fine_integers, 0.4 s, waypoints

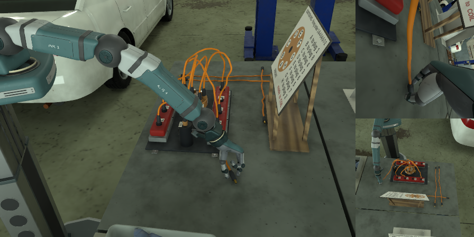R 703 -294 875, -11 -40 -91, 97 17 -19, 16, tips 15 25 124, 16 69 125, 6 43 74. Base. Camera 389 -1073 1660, 14 83 -55, 97 -22 -7
70279,-29386,87533,18292,22671,-5786,1615,1533,2505,12428,1569,6921,12520,580,4318,7419,0,0,0

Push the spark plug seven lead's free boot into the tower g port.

70298,-29279,87206,18285,22655,-5762,1217,1533,3005,12428,1570,6521,12520,617,4340,7380,-1,0,2
